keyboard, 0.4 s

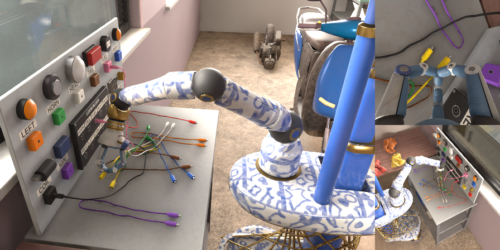R -271 698 860, -21 85 -48, -96 -26 -4, 1, tips 0 -9 132, 8 4 129, -6 5 133. Base. Camera 742, 0 51 86, 100 -1 0

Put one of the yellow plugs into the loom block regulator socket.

> d12 r16 w10 i2 e19 l2 x1 thumb 0 2 -1 index -3 -1 -2 middle 3 -2 -3
